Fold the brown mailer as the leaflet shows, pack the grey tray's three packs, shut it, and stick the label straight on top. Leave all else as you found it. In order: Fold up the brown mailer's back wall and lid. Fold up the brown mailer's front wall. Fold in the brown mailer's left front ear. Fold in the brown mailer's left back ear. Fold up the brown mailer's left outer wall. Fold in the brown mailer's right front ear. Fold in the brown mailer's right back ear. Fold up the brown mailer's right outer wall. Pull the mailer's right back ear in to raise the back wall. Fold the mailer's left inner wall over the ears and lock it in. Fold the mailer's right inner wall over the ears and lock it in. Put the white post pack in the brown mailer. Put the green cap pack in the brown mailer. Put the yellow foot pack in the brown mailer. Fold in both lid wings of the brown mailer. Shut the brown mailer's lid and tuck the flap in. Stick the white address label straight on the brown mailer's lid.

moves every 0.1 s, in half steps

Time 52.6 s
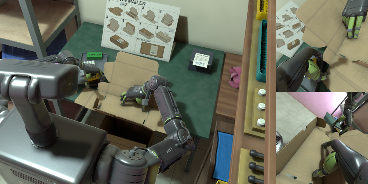C548 R498761460497600504408496540096t516492623i524603625m507604625r490540566l478539560e539718379 L449756489505600492422500438050t515486624i524421626m507421625r490460566l479461560e364701438

L494486450480498484500
L496484450476500480500
Rm499495502 L514486452478500482500i500501499
L534490456484500488500
Rl501500500 L552494464490500492500e520506508
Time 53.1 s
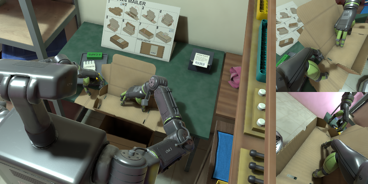C548 R498761460497600504408496540096t515492623i524603625m506604625r490540566l478539560e539718379 L452752476520595475422500437050t515486624i523421625m507421625r490460566l479461560e359702435

L564502477e538508514
L558508492e544510514
L534506498m500499500
L500500500
L458492504
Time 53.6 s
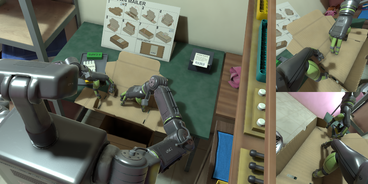C548 R498761460497600503408496540096t515492623i524603625m506604625r490540566l479539560e539717379 L463753472521594473422500438050t515486624i524421625m506421625r490460566l479461560e365704437

Rm499495503 L428490503m500499500
Rm499494503 L418494491
L418500479
L420502475
R504532492492500492500m500494502 L432504475
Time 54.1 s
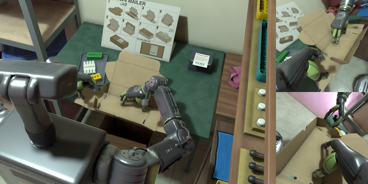C548 R498761460497600504408496540096t515492623i524603625m506604625r490540566l479539560e539717379 L441752469521594474422500437050t515486624i524421625m507421625r490460566l479461560e347700429

L464502486
L492500498
hold
hold
hold
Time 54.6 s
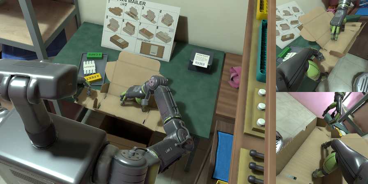C548 R498761460497600503408496539096t516492623i524603625m506603625r490540566l479539560e539717379 L436753467521594473422500438050t515486624i524421625m507421625r490460566l479461560e343699426

Rt499504501 L480512472520500496500t500502500i500497501m500498500
L462522444540500494500t500514500i500485501m500486500
L457522436542502494500t500517500i500484500m500483500
L466520442538502492500i500487500m500487500
L474520452532500492500
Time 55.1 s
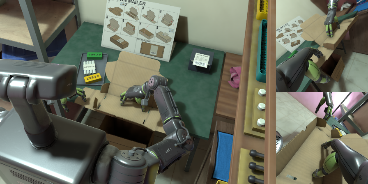C548 R498761460497600504408496540096t515491623i524603625m506603625r490540566l479539560e539717379 L428758456526597502422522441081t515501625i524405626m507405625r490460566l479461560e330696413

L484522464526498492500
L490526472524498492500
L490528474522498492500
L498536478522494488500
L508550486520490482500
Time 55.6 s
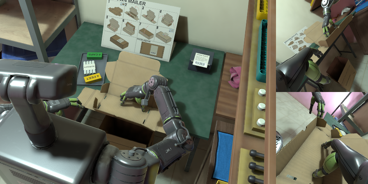C548 R498761460497600504408496540096t515491623i524603625m506603625r490540566l479539560e539717379 L425764449534591525427542447085t515503624i524403626m507404625r490460566l479461560e325705397

L512560492518486478500
L516558500520480478500
Rm501496503 L522552504520476480500
L530540512518468484500
L538522526514460488500
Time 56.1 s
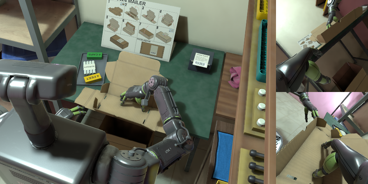C548 R498761460497600504408496540096t515491623i524603625m506603625r490540566l479539560e539717379 L430778450543576548449565443085t515503624i524403626m507404625r490460566l479461560e347738361

L534492524508466492500
L522458514504480496500
Rt500503500m501495502 L512440508500492500500
L512434506496502502500m499497500
Rm502494502 L520434500490502506500
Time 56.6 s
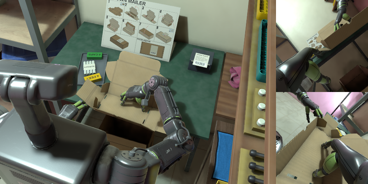C548 R498761460497600504408496540096t515492623i524603625m505604626r490540566l479539560e539717379 L434769453536574557460567438083t515503624i524405626m507405626r490460566l479461560e356743356

L530438492484498510500i500499499m499497499
R504532490m502494502 L542450486482498510500m500499500
L550464480484502510500i501497499m501500500
L554478480490512508500i501496499
L554494484496524504500i501496499m500501500
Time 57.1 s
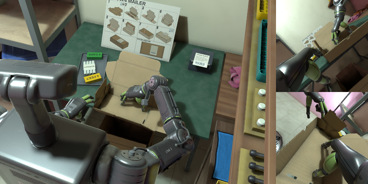C548 R498761460498600504408496540096t515493623i524603625m506604625r490540566l479539560e539717379 L445758449530584546454555431084t515503624i522406626m507403625r490460566l479461560e354742372

L540502488498524500500
Rm501495502 L522504494i503494499
L496500502500496498500i504495499
L470496510500480500500i504495499
L450504516498480502500i504497500e486496472
